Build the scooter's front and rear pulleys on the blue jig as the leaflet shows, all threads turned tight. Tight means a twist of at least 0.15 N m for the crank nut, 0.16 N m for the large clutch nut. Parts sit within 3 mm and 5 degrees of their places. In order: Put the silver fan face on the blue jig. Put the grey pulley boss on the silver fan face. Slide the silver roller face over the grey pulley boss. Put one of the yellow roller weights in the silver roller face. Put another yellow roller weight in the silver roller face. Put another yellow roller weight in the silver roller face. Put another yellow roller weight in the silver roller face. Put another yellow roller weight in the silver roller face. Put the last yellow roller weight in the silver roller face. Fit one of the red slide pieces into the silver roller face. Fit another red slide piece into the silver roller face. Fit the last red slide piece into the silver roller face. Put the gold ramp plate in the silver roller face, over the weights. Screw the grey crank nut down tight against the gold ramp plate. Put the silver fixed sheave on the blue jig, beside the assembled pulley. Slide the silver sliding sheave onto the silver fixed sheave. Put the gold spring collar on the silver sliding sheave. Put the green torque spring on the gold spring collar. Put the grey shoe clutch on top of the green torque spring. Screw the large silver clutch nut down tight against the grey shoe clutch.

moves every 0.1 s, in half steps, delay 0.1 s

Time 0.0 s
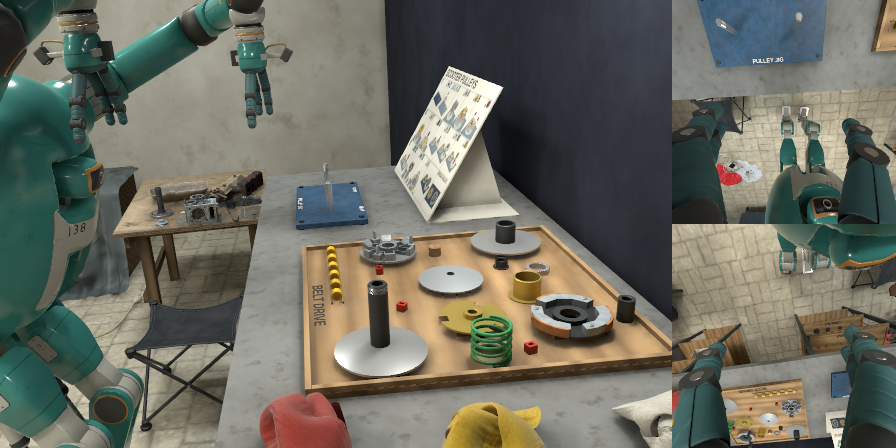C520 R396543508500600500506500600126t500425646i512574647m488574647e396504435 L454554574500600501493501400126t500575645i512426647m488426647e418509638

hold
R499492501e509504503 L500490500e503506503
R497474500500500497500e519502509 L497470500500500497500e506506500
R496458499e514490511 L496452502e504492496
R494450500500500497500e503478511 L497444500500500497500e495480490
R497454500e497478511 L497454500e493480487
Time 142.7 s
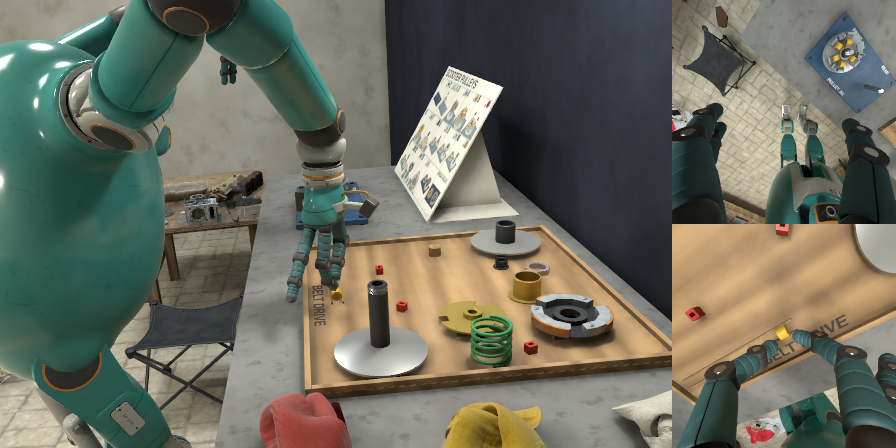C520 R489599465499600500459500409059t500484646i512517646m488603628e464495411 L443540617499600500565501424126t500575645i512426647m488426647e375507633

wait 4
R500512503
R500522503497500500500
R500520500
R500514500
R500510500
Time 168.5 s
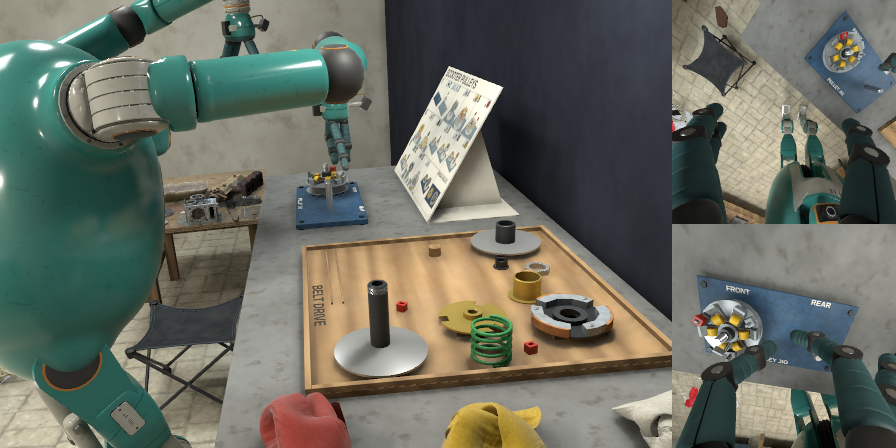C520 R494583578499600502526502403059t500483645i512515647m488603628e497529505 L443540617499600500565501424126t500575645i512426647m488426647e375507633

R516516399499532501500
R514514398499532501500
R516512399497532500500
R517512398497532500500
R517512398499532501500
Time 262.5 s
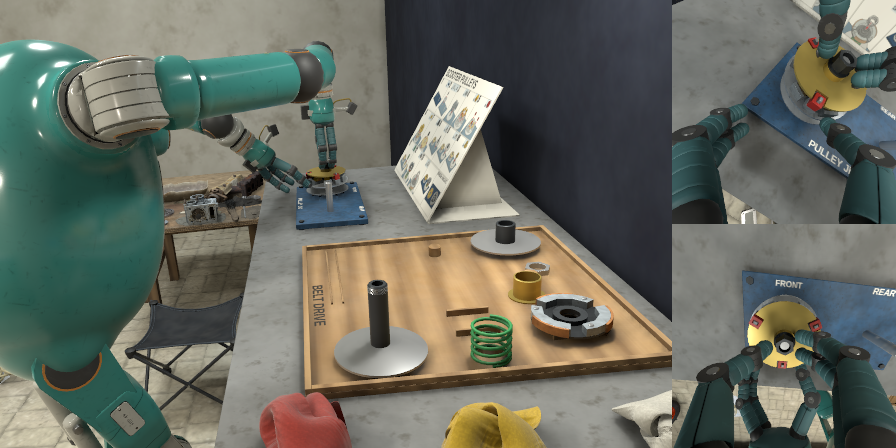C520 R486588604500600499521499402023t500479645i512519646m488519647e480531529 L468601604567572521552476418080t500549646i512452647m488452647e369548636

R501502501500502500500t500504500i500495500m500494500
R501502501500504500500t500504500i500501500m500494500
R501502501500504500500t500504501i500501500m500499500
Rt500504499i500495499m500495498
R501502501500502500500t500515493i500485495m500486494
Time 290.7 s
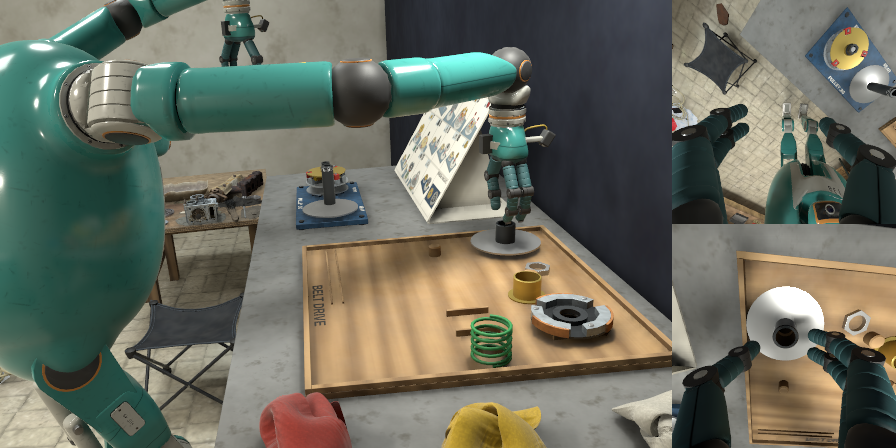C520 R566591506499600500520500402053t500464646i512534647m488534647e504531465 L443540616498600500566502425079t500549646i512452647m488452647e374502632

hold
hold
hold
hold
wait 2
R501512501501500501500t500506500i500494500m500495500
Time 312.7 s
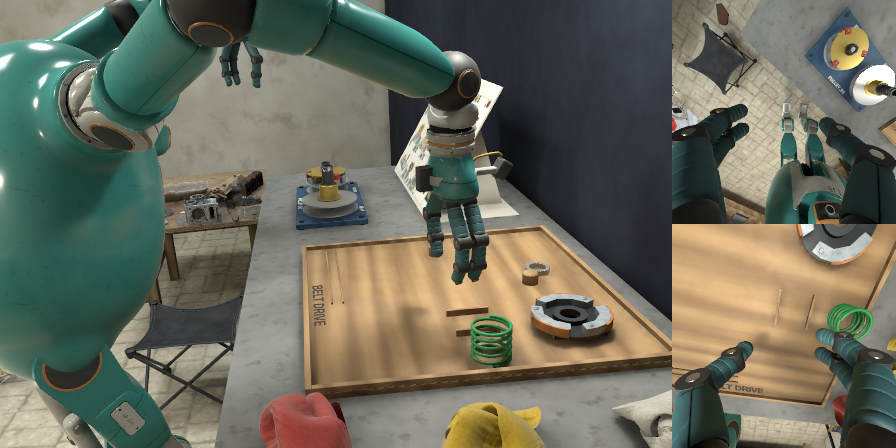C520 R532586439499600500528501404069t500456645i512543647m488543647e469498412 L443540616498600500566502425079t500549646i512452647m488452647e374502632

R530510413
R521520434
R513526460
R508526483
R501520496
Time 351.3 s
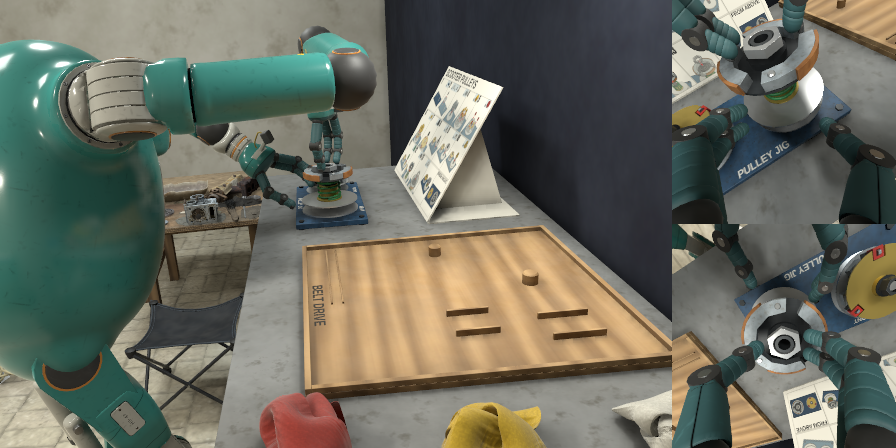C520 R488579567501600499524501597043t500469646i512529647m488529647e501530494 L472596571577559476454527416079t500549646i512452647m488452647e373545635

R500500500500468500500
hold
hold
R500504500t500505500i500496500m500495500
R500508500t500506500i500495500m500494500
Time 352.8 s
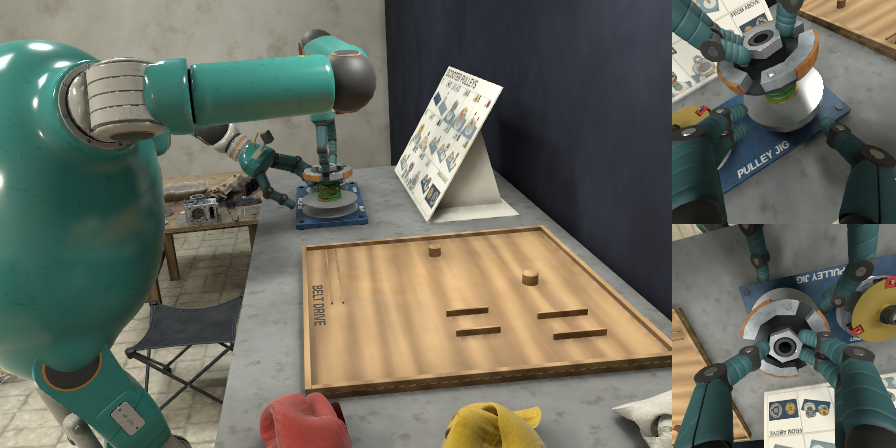C520 R488581567501600499512501599030t500476646i512524646m488523647e501531494 L472596571577559476454527416079t500549646i512452647m488452647e373545635

R501500501500578500500
R500500500501594499500
R500500500501602499500
R501500499500602500500
R501500499500602500500
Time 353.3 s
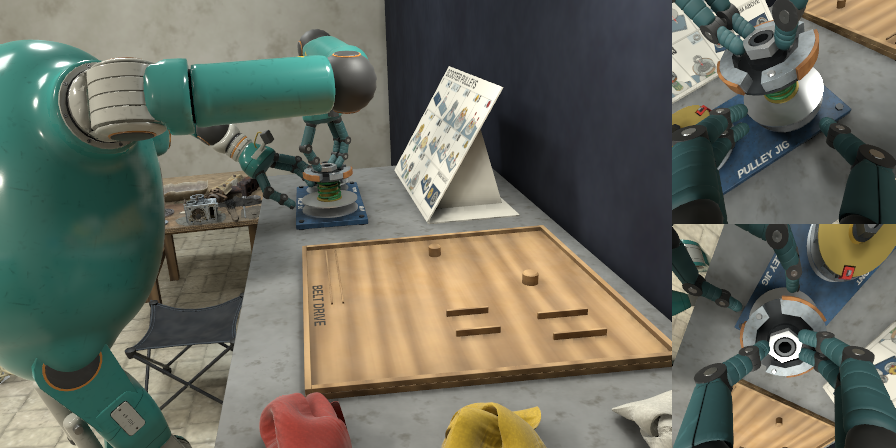C520 R488581567501600499581500559030t500476646i512523646m488523647e501531494 L472596572577559476454527416079t500549646i512452647m488452647e373545635

R501500499500604500500
R501500499501604499500
R501500499501602499500
R501500499500602500500
R501500499500604500500
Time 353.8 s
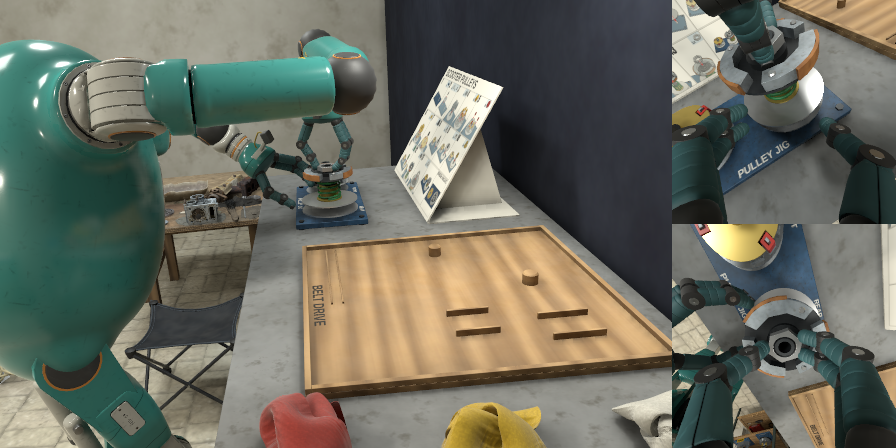C520 R488581567501600499594499466030t500476646i512523646m488523647e501532494 L472596572577559476454527416079t500549646i512452647m488452647e373545635

R500500497500604500500
R500500497500602500500
R500500497500602500500
R499500499500602500500
R499500499500602500500
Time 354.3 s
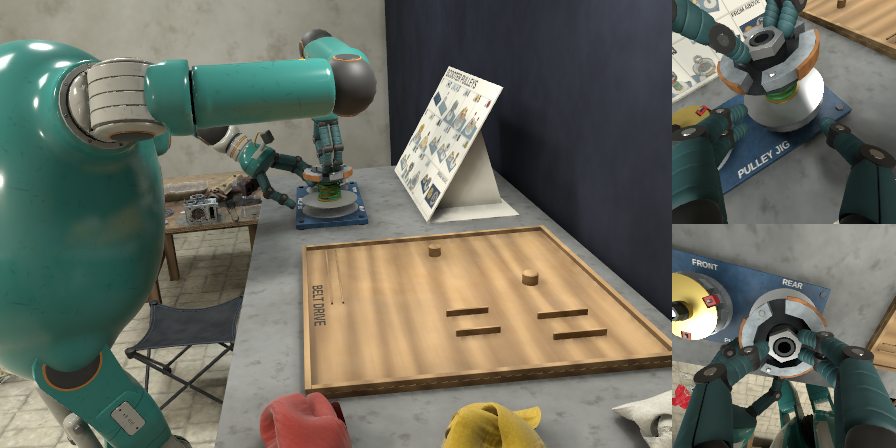C520 R488581567501600499524499403030t500476646i512523646m488522647e501532494 L472596572577559476454527416079t500549646i512452647m488452647e373545635

R499500499500602500500
R499500499500602500500
R499500499500602500500
R499500499500602500500
R499500499500604500500
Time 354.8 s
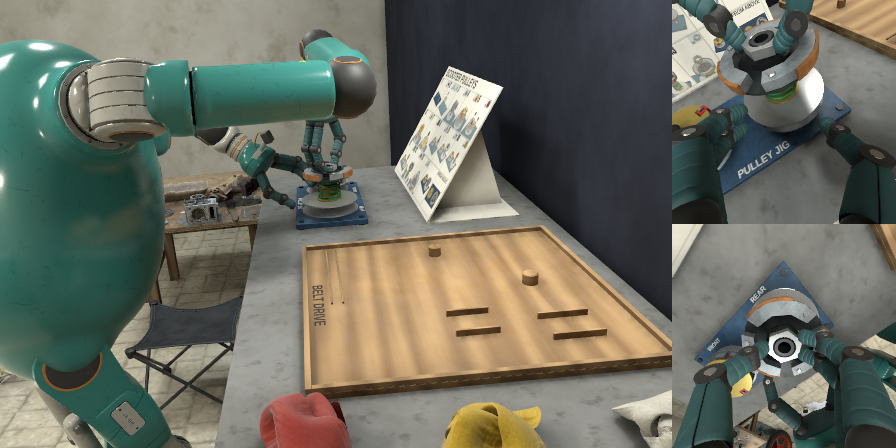C520 R488581567501600499433500426030t500476646i512523646m488522647e501533494 L472596572577559476454527416079t500549646i512452647m488452647e373545635

R499500499500604500500
R500500500500602500500
R500500500500602500500
R500500500500602500500
R500500500500602500500
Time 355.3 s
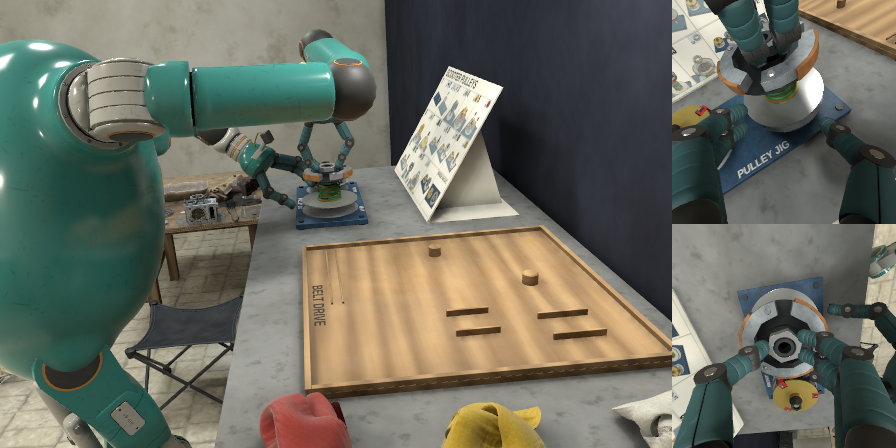C520 R488581567501600499401501514030t500476646i512523646m488522647e501534494 L472596572577559476454527416079t500549646i512452647m488452647e373545635

R500500500501600499500
R500500500501582499500
R500500500500560500500
R500500500500532500500
R500500500500510500500
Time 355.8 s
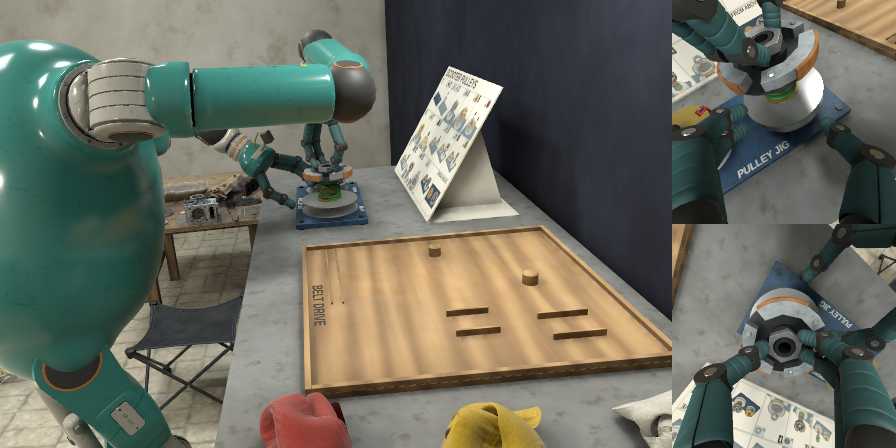C520 R488581567501600499437501577030t500476646i512523646m488522647e501535494 L472596572577559476454527416079t500549646i512452647m488452647e373545635

hold
hold
R500498500500498500500t500506498i500497499m500495499 L503506503500500497500
R500496500500496500500t500501500i500499500m500499500 L507512504
R500494500500488500500t500498500i500502500m500501500 L510514504500500497500
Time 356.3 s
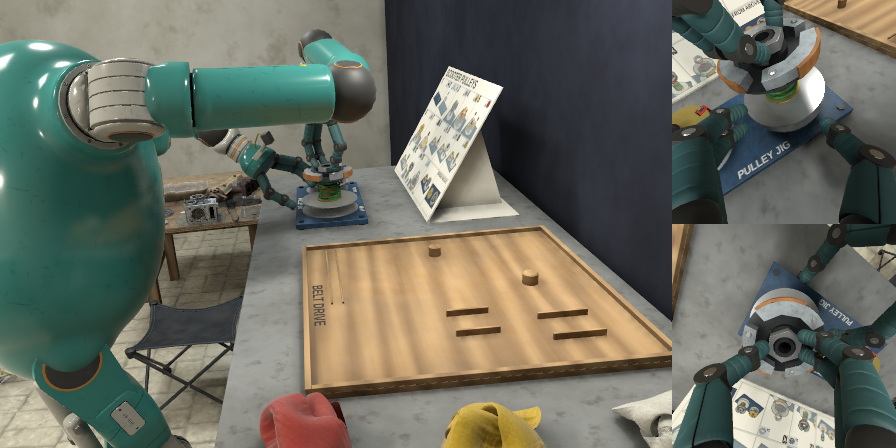C520 R488581567501600499437501578030t500475646i512523646m488523647e501535494 L473597572578558476454528416079t500549646i512452647m488452647e373546635

R500492500500474500500t500497500i500503500m500503500 L510512504
R501494501500442500500t500497500i500504500m500504500 L513510504500500497500
R501498501499414501500t500496500i500504500m500506500 L513510504e500520494
R500500500499402501500i500504500 L511510503499502499500e497524494
R500500500500400500500 L509508503
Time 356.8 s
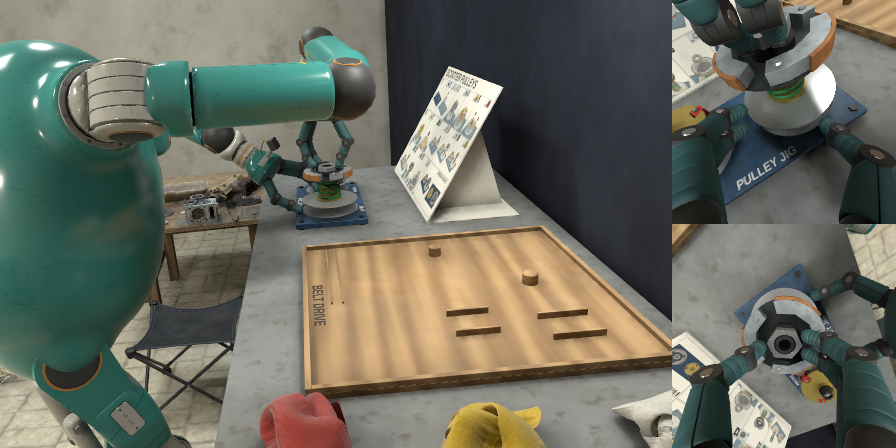C520 R488579567501600499407501537040t500471646i512527646m488528647e501534494 L476600573579556476454528416079t500549646i512452647m488452647e374550634

R500500500500398500500 L507506501500500497500
R500500500500398500500 L509506503
R501500501500400500500
R501500501500400500500
R501500501500398500500
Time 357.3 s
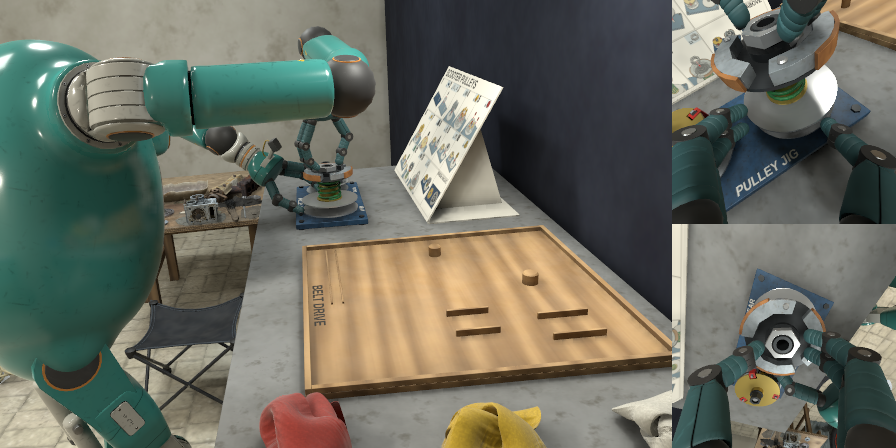C520 R488579567501600499417500445043t500469646i512529646m488530647e501533494 L477601573579555474453528416080t500550645i512452647m488452647e373552633

R500500500500398500500
R501500499499400499500
R503500500499400499500
R501500501499400501500
R500502500499400501500 Lt500498501
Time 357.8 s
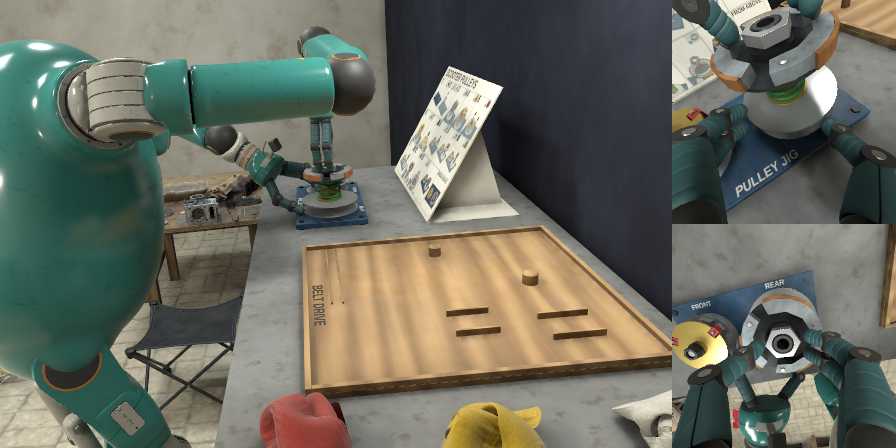C520 R488579567501600499497499400043t500469646i512529646m488530647e501532494 L477601573579555474453528416081t500550645i512452647m488452647e373552633

R500502500500398500500
R503500500500398500500
R503500500500400500500 Lt500497501
R501500501500400500500
R500500500499398501500 Lt500497500
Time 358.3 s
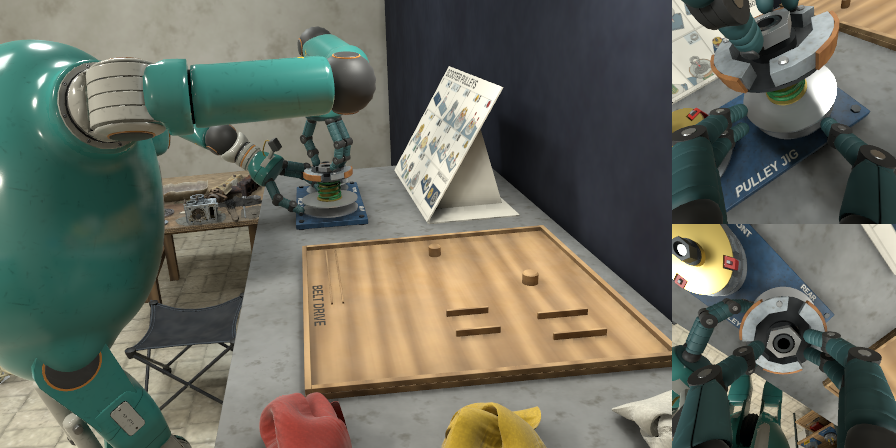C520 R488580567501600499581499441043t500469646i512529646m488530647e501531494 L477600573579555474453527416081t500550646i512452647m488452647e373552633

R500500500499400501500
R501500501500400500500 Lt500496500
R501500501500400500500
R503500500500398500500
R503500500500398500500
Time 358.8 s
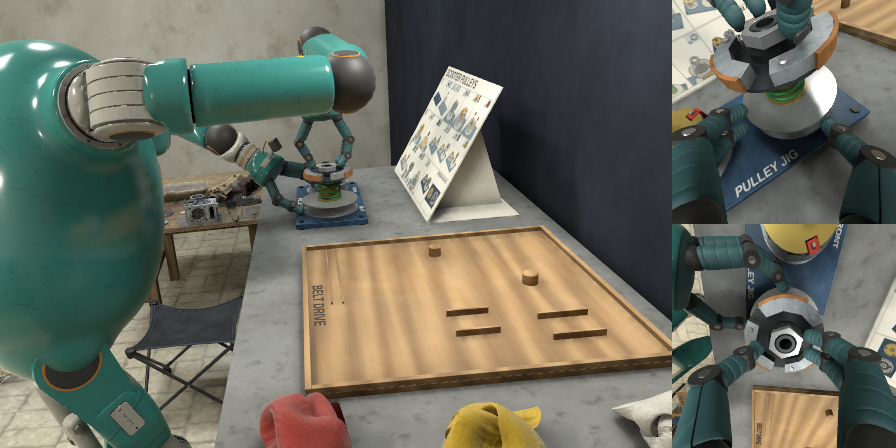C520 R488579567501600499595499532043t500469646i512529646m488530647e501531494 L477601573579555474453527416080t500550645i512452647m488452647e373552633

R500500500500398500500
R500502500497402500500
R503502500497420500500
R501500501500442500500 Lt500495501
R501500501500468500500
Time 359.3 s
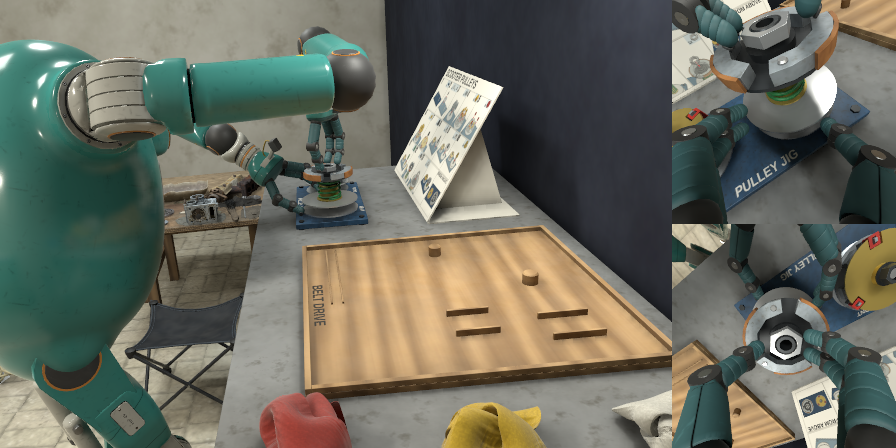C520 R488579567501600499538501593043t500469646i512529646m488530647e501530494 L477601573579555474453527416080t500550645i512452647m488452647e373552633

hold
hold
L506506505
hold
R503502500 Lt500495500
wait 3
R503504503t500506499i500495500m500494499
R503508503
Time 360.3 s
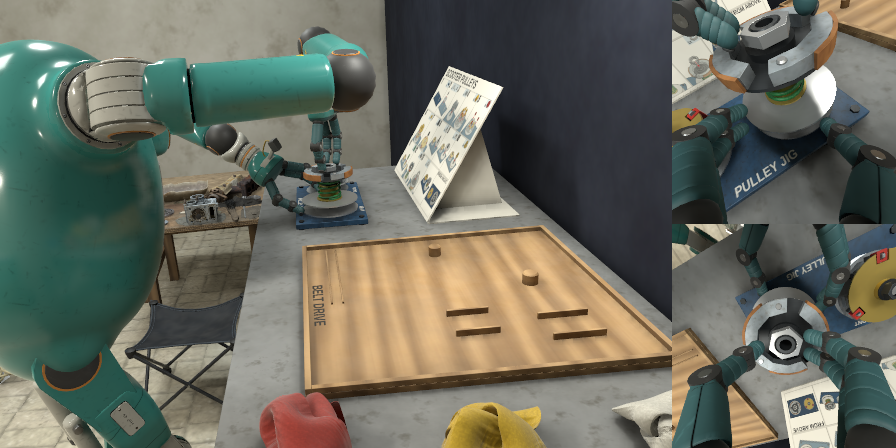C520 R488579567501600499529501596043t500469646i512529646m488530647e501530494 L477601573579555474453527416080t500549645i512452647m488452647e373552633

Rt500506500m500494500
R501504501t500505500i500496500m500495500
Rt500499500i500495500m500496500
Rt500501500i500500501m500499500
R501504501500504500500t500505498i500498499m500497499
R503502500500506500500t500511497i500496498m500495498
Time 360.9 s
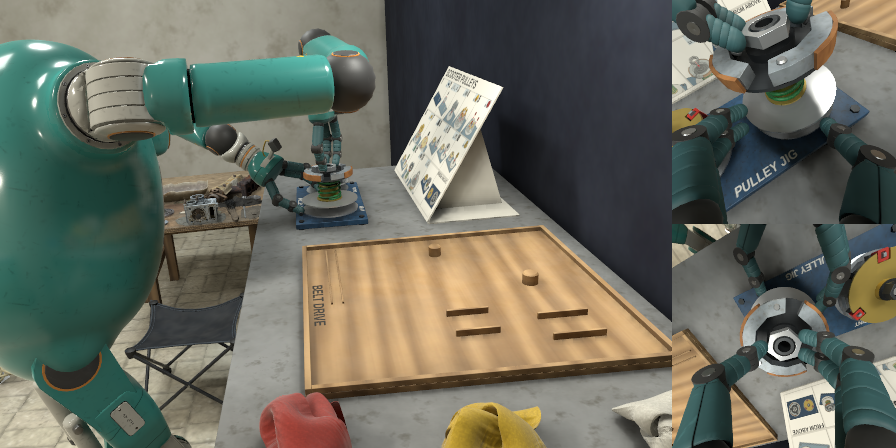C520 R488580567501600499529501596033t500473646i512524647m488523647e501531494 L477601573579555474453527416080t500549645i512452647m488452647e373552633

R503502500501512501500t500513496i500493497m500492497
R503502500501524501500i500493498m500492498
R501500501500542500500 L506506505
R501500501500560500500
R504500501500580500500
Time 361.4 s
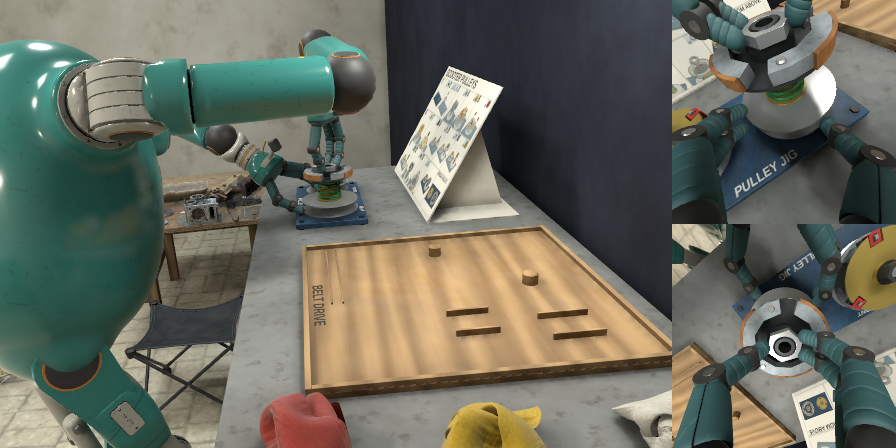C520 R488581567501600499548500588030t500476645i512524646m488523646e501531494 L477601573579555474453527416080t500549645i512452647m488452647e373552633

R504502501500596500500
R503502500500602500500
R503500500501604499500
R503502500501604499500
R503502500500604500500
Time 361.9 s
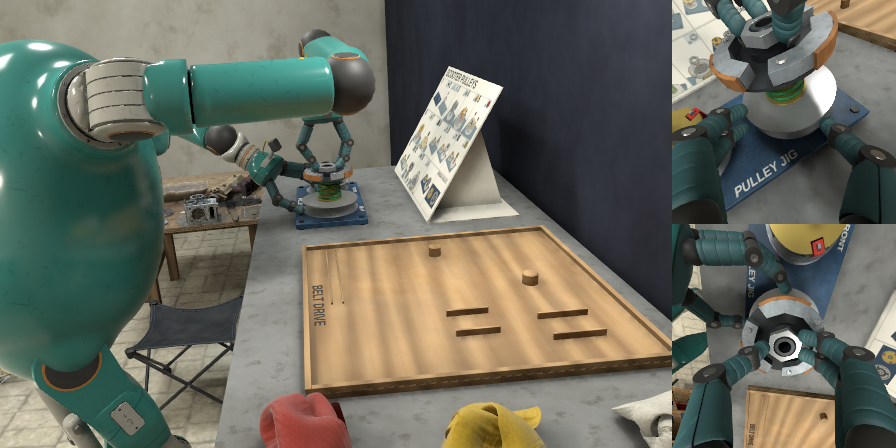C520 R488581567501600499598499519030t500476645i512523646m488523646e501532494 L477601573579555474453527416080t500549645i512452647m488452647e373552633

R503500500500604500500 Lt500495501
R503502500500604500500
R503502500500604500500
R503500500500604500500
R503500500501604499500
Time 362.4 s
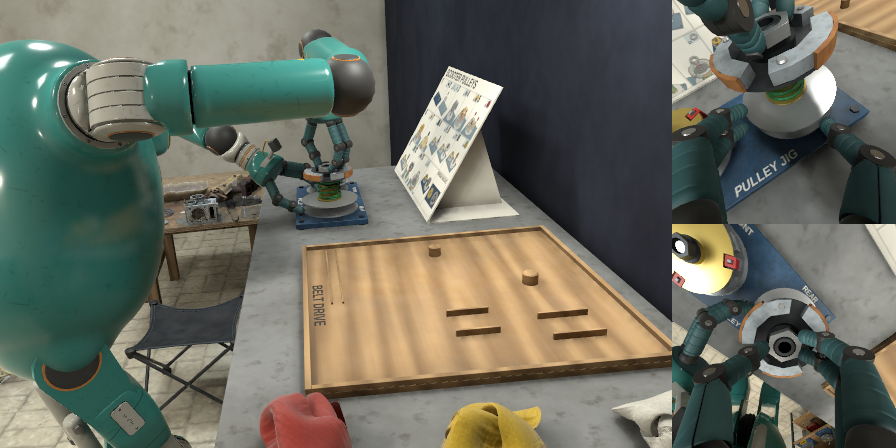C520 R488581567501600499570499428030t500476645i512523646m488523646e501532495 L477601573579555474453527416080t500549646i512452647m488452647e373552633

R503502500501604499500
R501502499500604500500
R501502499500604500500
R501502499500604500500
R501500499501604501500 Lt500495500
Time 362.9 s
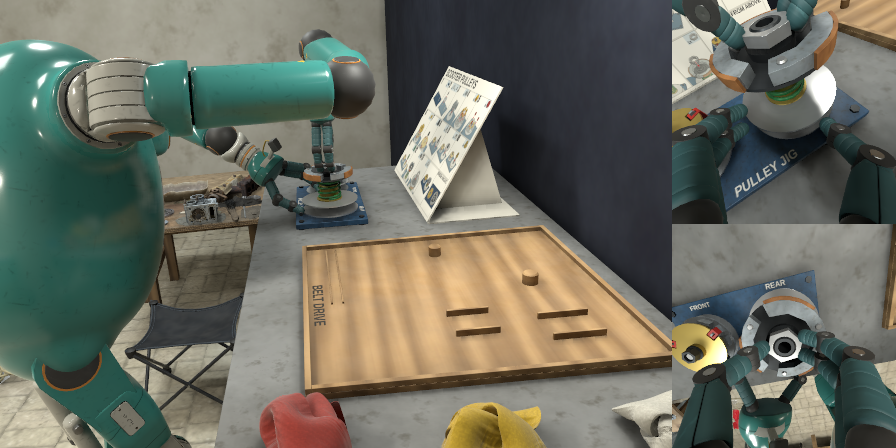C520 R488581567501600499478499402030t500476645i512523646m488523646e501533495 L477601573579555474453527416080t500549646i512452647m488452647e373552633

R501500501501604501500
R500502500500604500500
R500502500500604500500
R500502500500604500500
R501502501500604500500
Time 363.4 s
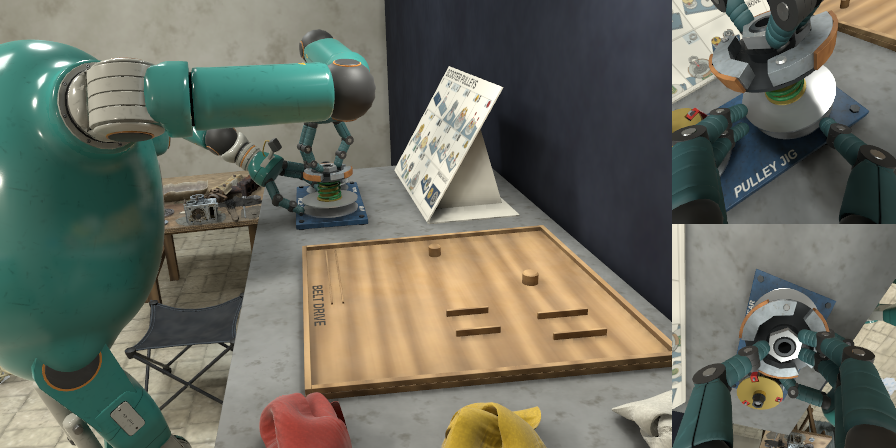C520 R488581567501600499406500465030t500476645i512523646m488523646e501534494 L477601573579555474453527416079t500549645i512452647m488452647e373552633

R501502501500604500500
R500502500501604499500
R501502501501600499500
R501500501500582500500
R501500501500558500500
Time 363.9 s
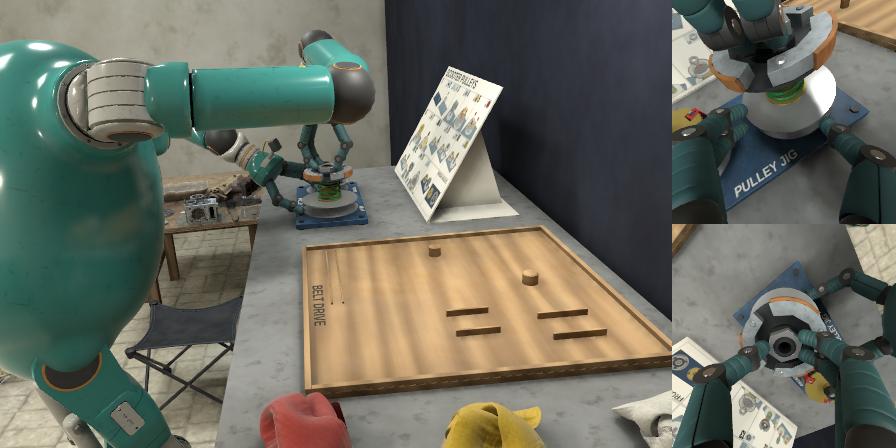C520 R488581567501600500418501558030t500476645i512523646m488523646e500535494 L477601573579555474453527416079t500549645i512452647m488452647e373552633

R501502501500532500500 Lt500496501
hold
hold
R501498501t500508498i500495499m500494498
R501496501500496500500t500503500i500498500m500498500
